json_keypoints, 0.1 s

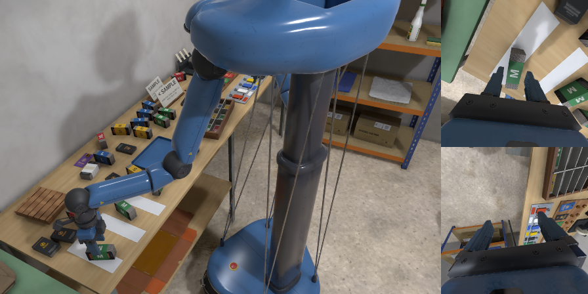R 396 -331 217, 30 -11 -95, 78 60 18, 94. L 157 676 68, 0 0 -100, 79 -61 0, 45. Base. Camera -653 747 1040, 62 -46 -63, -62 -78 -3
{"right": {"points": [359.4, -318.1, 330.7, 351.4, -365.6, 206.9, 440.0, -296.8, 227.3]}, "left": {"points": [157.0, 676.1, 188.4, 183.3, 656.4, 68.5, 131.4, 696.2, 68.4]}, "base": [0.0, 0.0, 0.000]}

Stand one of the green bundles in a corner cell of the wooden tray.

{"right": {"points": [359.5, -318.4, 330.6, 351.6, -365.8, 206.7, 440.2, -297.0, 227.2]}, "left": {"points": [157.1, 676.1, 179.2, 183.4, 656.5, 59.2, 131.4, 696.3, 59.1]}, "base": [0.1, 0.2, 0.000]}
